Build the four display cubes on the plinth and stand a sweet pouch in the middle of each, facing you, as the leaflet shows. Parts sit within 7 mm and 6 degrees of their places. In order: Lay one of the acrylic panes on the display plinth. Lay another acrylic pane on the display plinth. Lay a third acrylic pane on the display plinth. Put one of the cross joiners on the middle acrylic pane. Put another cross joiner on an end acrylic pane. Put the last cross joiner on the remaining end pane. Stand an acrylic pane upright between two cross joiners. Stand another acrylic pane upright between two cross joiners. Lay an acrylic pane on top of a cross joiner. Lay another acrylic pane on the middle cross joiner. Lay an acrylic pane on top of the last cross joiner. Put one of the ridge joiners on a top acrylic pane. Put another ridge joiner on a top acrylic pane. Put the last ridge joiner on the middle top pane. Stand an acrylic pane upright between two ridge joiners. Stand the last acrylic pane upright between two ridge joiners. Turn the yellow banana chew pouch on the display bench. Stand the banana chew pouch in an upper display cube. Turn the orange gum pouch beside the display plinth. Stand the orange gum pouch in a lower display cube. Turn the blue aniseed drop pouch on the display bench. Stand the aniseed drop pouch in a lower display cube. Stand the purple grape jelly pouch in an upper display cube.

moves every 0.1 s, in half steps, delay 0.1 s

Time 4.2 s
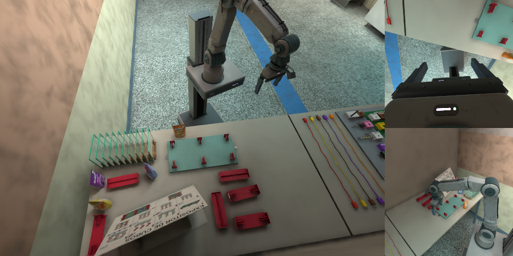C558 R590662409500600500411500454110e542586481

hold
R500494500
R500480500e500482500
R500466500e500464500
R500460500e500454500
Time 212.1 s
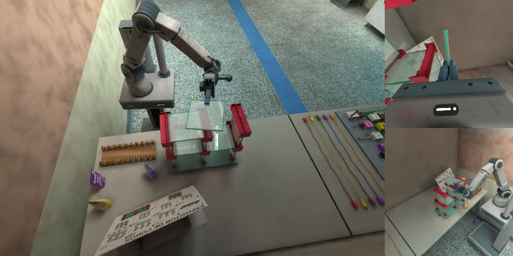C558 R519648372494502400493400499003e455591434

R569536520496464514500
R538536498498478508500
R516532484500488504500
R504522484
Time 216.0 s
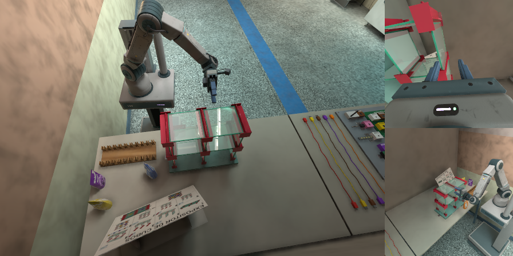C558 R521653386504509400491401491045e456590438

R396438449525548464500
R389458440523552464500
R385478433519554466500
R385494430513554467500
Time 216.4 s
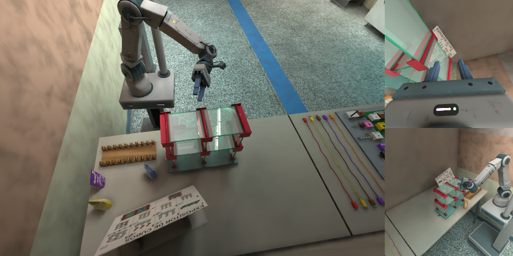C558 R497641373472531409459411483045e437581441

R385504430510554469500
R387510429508554470500
R387516429503552470500
R389520428502550471500
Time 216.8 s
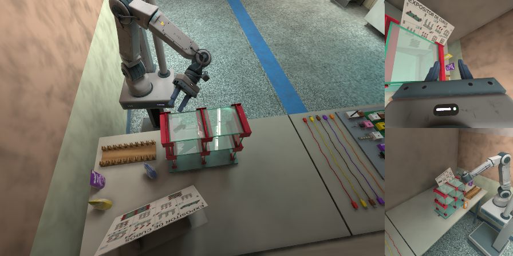C558 R476643360450543425438422496045e433581439

R391522429500548472500
R394524430498546473500
R396528429498544473500
R398530428498542473500
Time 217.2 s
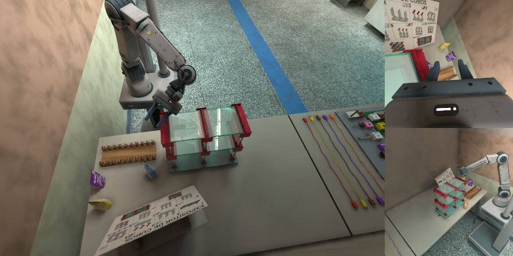C558 R454648345437554444426436520045e430581433

R400532424497540474500
R403534425495540475500
R405538424495540475500
R407542424494538474500
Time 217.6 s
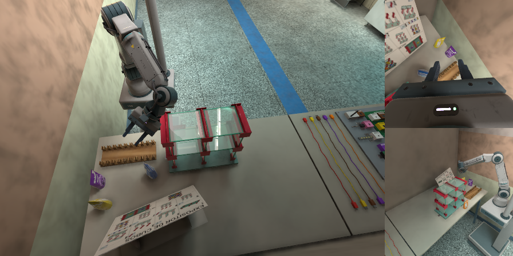C558 R433655330435565462425450544045e428585423

R409546423492538475500
R412550424491540477500e473542423
R413556423491540477500
R416562424491540477500
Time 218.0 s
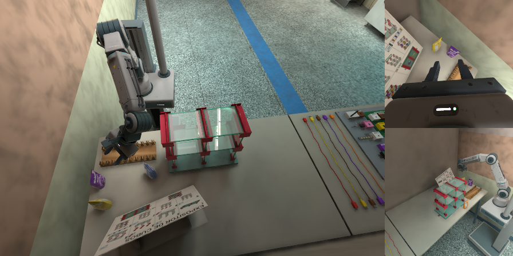C558 R412666312439576479436468569045e422595404

R420566426490542478500
R424570429488544479500
R428578428488546479500
R431584434486548480500
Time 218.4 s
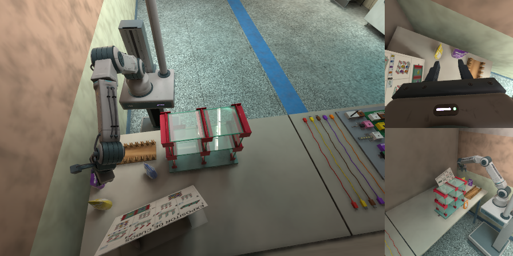C558 R396681296447584492458482589045e416610386

R435592441484550484500
R441588451485548486500
R452578461483542487500
R462566474485532490500
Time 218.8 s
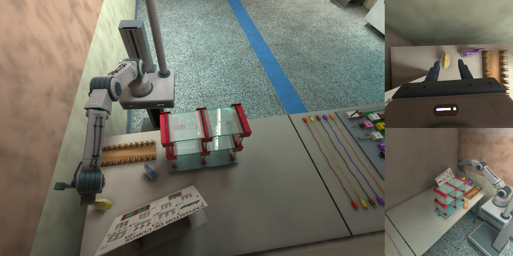C558 R385697286454589499486493599045e411627375

R481556488490520494500
R495544496495510496500
R502524499497504499500
hold
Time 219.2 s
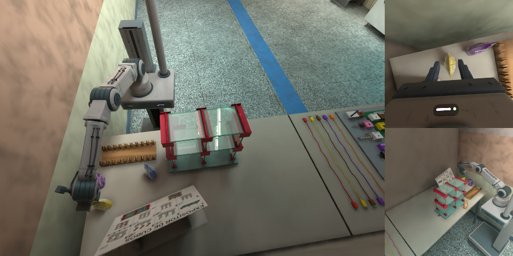C558 R382708284458591500499500600045e407637370

R501500502500500500500
hold
R500500500
hold
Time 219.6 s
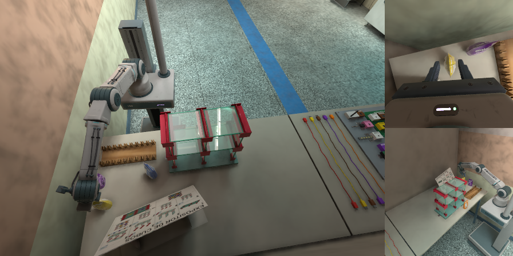C558 R382708284458591500500500600045e408637370

hold
hold
R502520499
R504542500500498500500
R504558500
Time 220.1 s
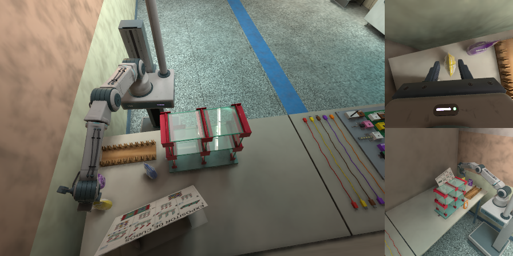C558 R382711284458591500500500600045e408638370

R503556501
R500550500
R500540500
R499522498
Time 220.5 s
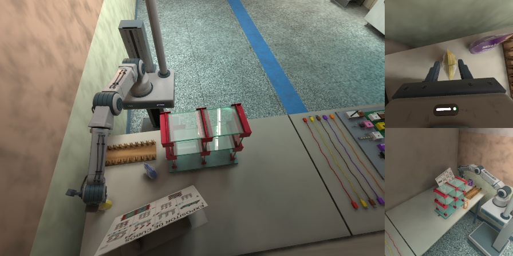C558 R383722284458591500499500600045e408642369

hold
hold
R500500500500500500497
hold
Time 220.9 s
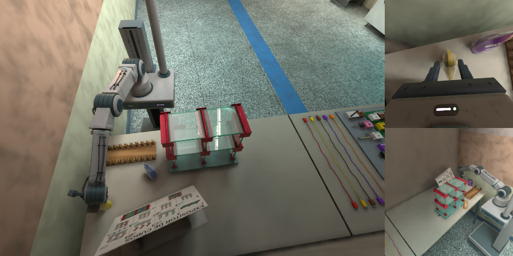C558 R382724284458591499499500600042e408644368

R501500502500500500497
hold
R500500500500500500497
hold
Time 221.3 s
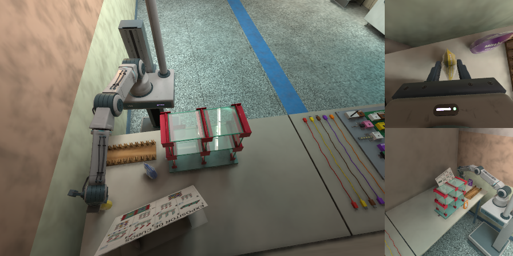C558 R383724284458591499499500600036e408644368

R500500500500500500497
hold
R500498500499500498497
R500500500
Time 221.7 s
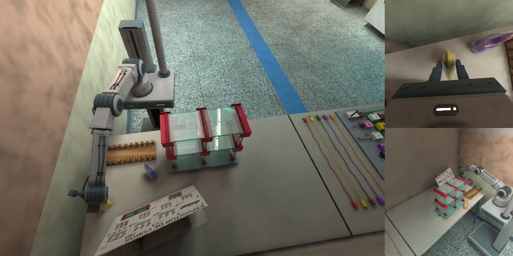C558 R383724284458591499499500600030e408643368

R500500500500500500497
hold
R500500500500500500497
hold
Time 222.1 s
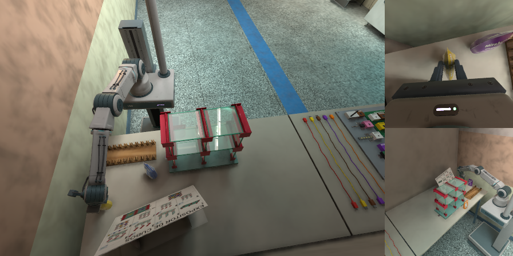C558 R383724284458591499499500600024e408643368

R500500500500500500497
hold
R500500500500500500497
hold
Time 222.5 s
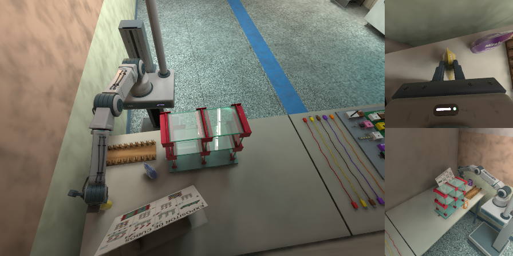C558 R383724284458591499499500600019e408643368

R498498501500500500497
hold
hold
R500500500500500500497
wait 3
R500492500500490500500e490486503
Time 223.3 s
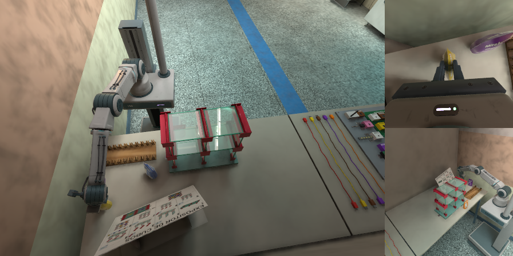C558 R383724284458591499499500600018e408643368

R502488499500480500500
R501488497500464500500
R501494497500450500500
R501498497500438500500
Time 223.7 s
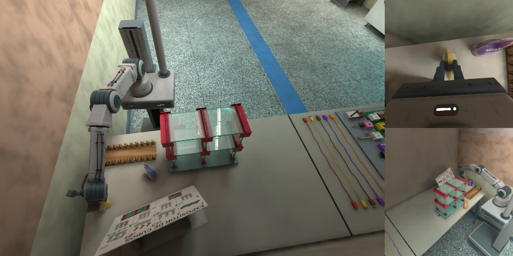C558 R383722284459591494485500599018e407638370

R501498497500432500500
R502498499500432500500
R503498498501432502500
R503500498501432502500
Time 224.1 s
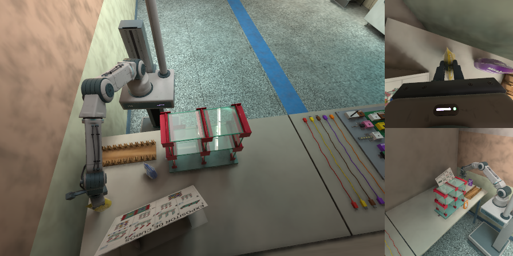C558 R383722283466591476442500581018e402627375

R503500498500432500500
R502500499502432499500e427488522
R502500499502430499500
R502500499500430500500
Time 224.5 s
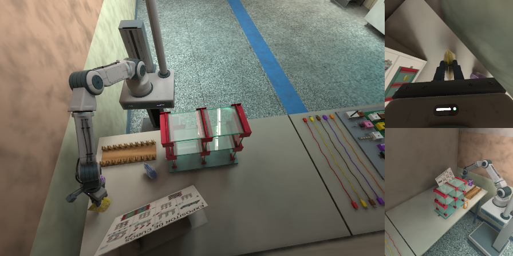C558 R384722283481591463410500544018e390623380

R503500501500432500500
R504500500500432500500
R503502501500432500500
R503502501500436500500
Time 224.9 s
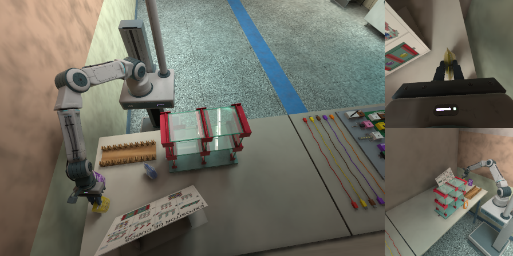C558 R385722282501591458400500496018e373626384

R504502502500442500500
R504506502500458500500e456546505
R501512502500474500500
R500510500500488500500
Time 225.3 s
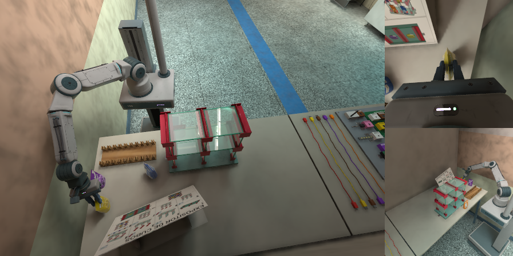C558 R385723283518591462410500456018e360637386

hold
hold
R500504500500500500526
hold
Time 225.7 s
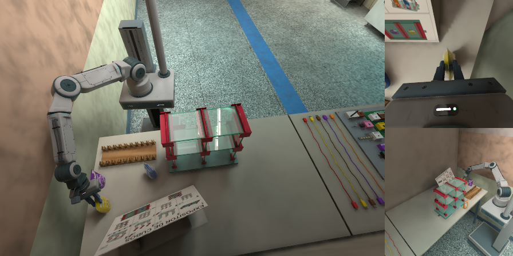C558 R385724283520591463412500453018e359638385

hold
hold
R500494500
R500474500
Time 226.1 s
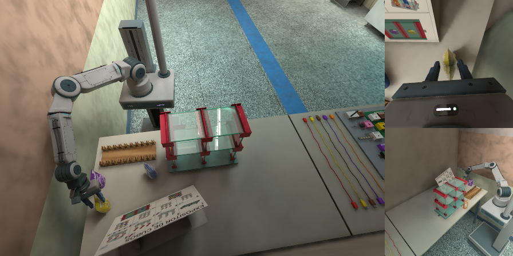C558 R385724283520591463412500453044e359638385

R501454502501500502500
R499444503500500504500
R498448501501498509500
R502458503504490523500
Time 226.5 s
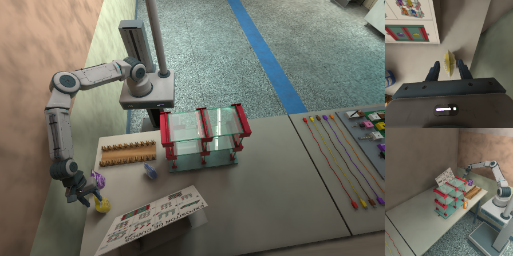C558 R385715283518591463412498452044e361634387

R507464508509484539540
R517470513512480553540
R519478517514478559537
R519486517516476563500e588474476
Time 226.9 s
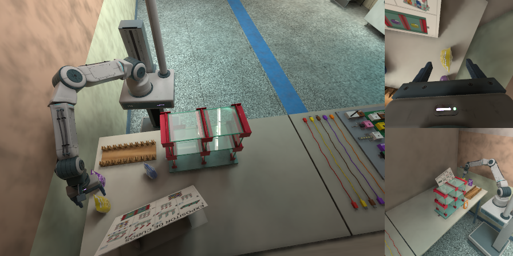C558 R387708285494595470422477442098e371625385

R518492515518474563500e585490476
R519500517522474561500
R519504517524474560500
R518508515524472558500
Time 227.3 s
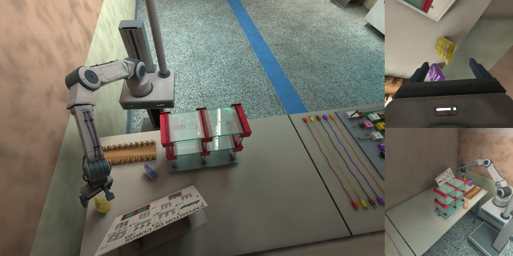C558 R391707289454586478454456423102e393622379

R520510514525468555500
R521516513529466553500
R520520511530464552500
R519524509530462547500
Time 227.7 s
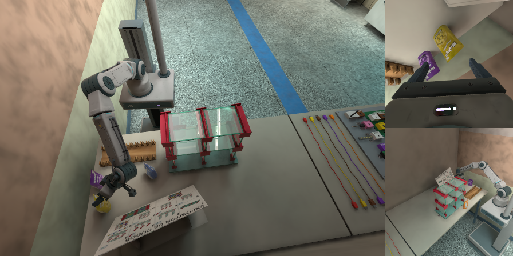C558 R395710291432570479487460409102e404625376

R518528508531458545500e539524487
R520534507530456543500
R518542503528456539500
R511542498525460534500
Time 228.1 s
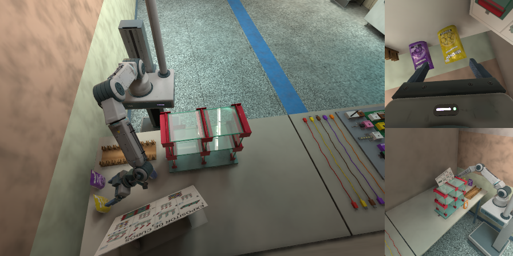C558 R399717293420549467530486406102e415632373

R501538495520466526500
R489530490512478516500
R478520490505490509500
R482512492
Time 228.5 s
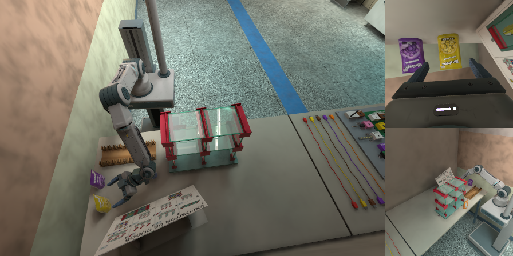C558 R398723291420542458546500411101e418635371

hold
R499500498
hold
hold
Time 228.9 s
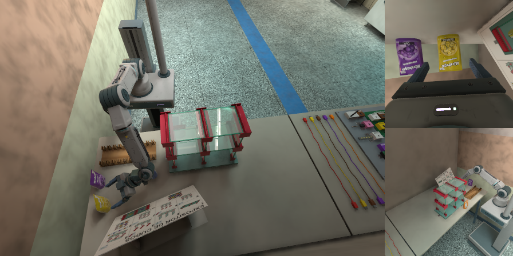C558 R396724290420542458547500412101e417636371

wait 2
R486508492500498500500
R471516482
R461524477502500499500
R459524478e475528489
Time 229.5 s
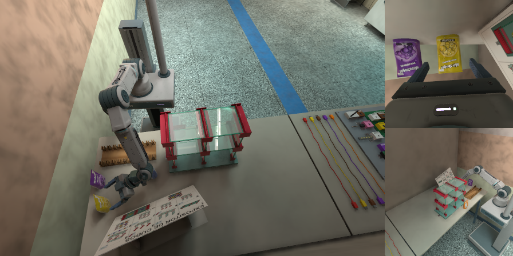C558 R394726289420542457547500412101e416638370

R457522479
R457522479
R465518479
R473516486
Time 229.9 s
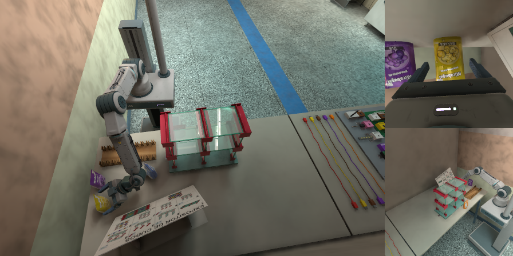C558 R385731284420543458547501412101e411644368

R484508493
hold
R502500499
R502500499500500500473
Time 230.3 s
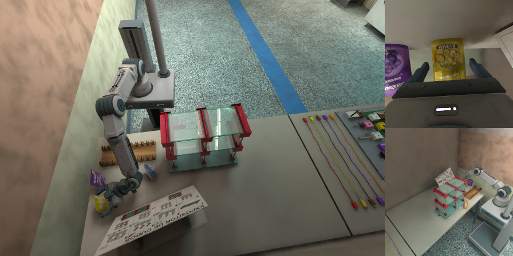C558 R381733282420543458547500412101e410646367

R500500500
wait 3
R500500500500500500497
hold
hold
R504478502
